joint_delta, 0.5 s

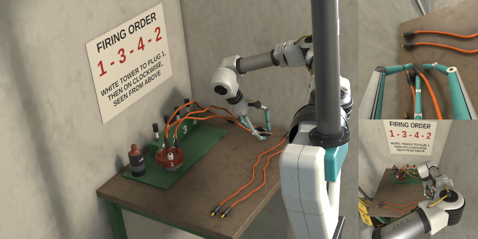R joints 104 77 -121 77 -105 91 134, 381 -665 21, -33 -36 -87, 59 64 -49, 31, tips 0 -24 199, 18 10 199, -18 10 199. Torso joints 358. Base. Camera -255 1058 1125, 44 -76 -48, -89 -43 -13

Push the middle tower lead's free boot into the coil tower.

R500500501500500500500490t500503500i494497500m505497500 B500500500
